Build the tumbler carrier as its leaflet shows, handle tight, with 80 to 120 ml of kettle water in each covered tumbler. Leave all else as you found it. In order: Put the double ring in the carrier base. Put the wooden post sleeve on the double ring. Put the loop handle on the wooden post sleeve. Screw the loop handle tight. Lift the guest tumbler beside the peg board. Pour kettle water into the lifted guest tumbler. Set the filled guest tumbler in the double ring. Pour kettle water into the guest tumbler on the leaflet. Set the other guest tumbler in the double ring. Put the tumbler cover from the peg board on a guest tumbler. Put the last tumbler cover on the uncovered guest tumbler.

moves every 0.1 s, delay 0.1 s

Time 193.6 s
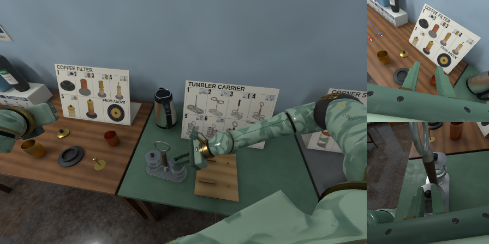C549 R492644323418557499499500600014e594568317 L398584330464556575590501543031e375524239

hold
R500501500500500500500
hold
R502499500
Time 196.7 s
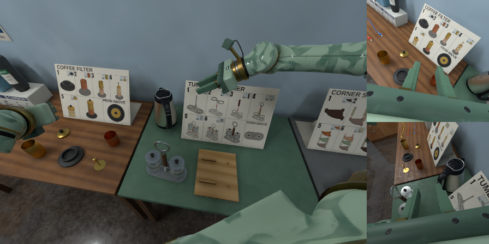C549 R514585362420557516520500598031e612534309 L398584330464556575590501543031e375524239

hold
hold
hold
hold
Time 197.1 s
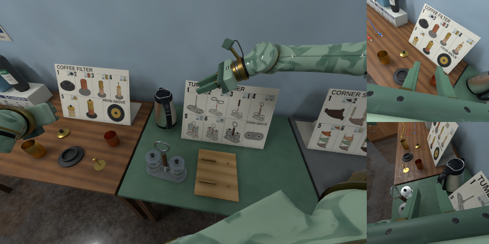C549 R514585362420557516520500598031e612534309 L398584330464556575590501543031e375524239

hold
hold
hold
hold
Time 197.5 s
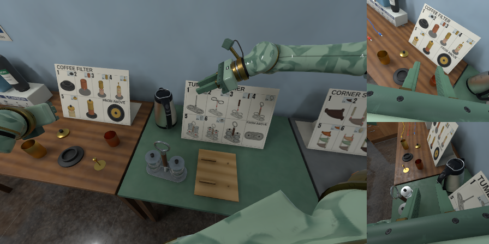C549 R514585362420557516520500598031e612534309 L398584330464556575590501543031e375524239

done
